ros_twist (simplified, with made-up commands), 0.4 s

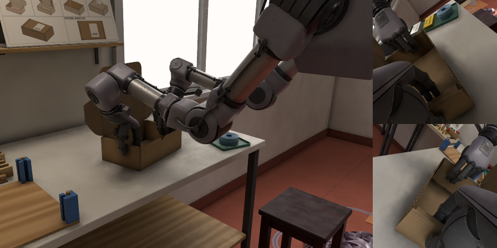R 549 -82 48, 2 1 -100, 1 100 1, 3, tips 14 34 124, 21 52 123, 5 52 123, -12 43 56, -28 40 51. L 547 139 56, 0 10 -99, -4 99 10, 33, tips 15 -30 124, 23 -77 125, 5 -78 125, -11 -40 63, -27 -38 57. Base. Camera -133 901 472, 50 -81 -31, -85 -53 3

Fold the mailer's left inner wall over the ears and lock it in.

right_twist: {linear: {x: 0.000, y: 0.000, z: 0.000}, angular: {x: 0.00, y: 0.00, z: 0.00}}
right_gripper: {position: 0.000}
right_thumb: {thumb_x: 0.000, thumb_y: 0.000, thumb_z: 0.000}
right_index: {index_x: 0.000, index_y: 0.000, index_z: 0.000}
right_middle: {middle_x: 0.000, middle_y: 0.000, middle_z: 0.000}
right_ring: {ring_x: 0.000, ring_y: 0.000, ring_z: 0.000}
right_little: {little_x: 0.000, little_y: 0.000, little_z: 0.000}
left_twist: {linear: {x: 0.000, y: -0.003, z: -0.026}, angular: {x: 0.39, y: 0.01, z: 0.00}}
left_gripper: {position: 0.041}
left_thumb: {thumb_x: 0.000, thumb_y: 0.028, thumb_z: 0.002}
left_index: {index_x: -0.001, index_y: -0.006, index_z: 0.001}
left_middle: {middle_x: 0.000, middle_y: -0.005, middle_z: 0.001}
left_ring: {ring_x: 0.000, ring_y: 0.000, ring_z: 0.005}
left_little: {little_x: 0.000, little_y: 0.000, little_z: 0.004}
cmd_vel: {linear: {x: 0.000, y: 0.000}, angular: {z: 0.000}}
